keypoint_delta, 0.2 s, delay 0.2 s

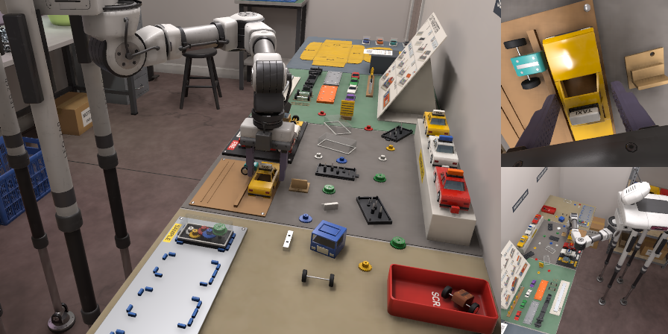R 40 490 888, 0 100 1, 97 0 -26, 62. Base. Camera 1322, 0 47 88, 100 -1 0

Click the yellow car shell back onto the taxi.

R500504500522501494478500506
